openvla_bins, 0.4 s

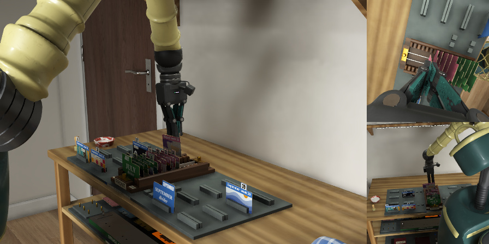R -27 25 1555, 7 98 17, -82 15 -55, 0. Camera 541, -2 -97 -24

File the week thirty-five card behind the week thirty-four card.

132 138 116 128 128 128 0
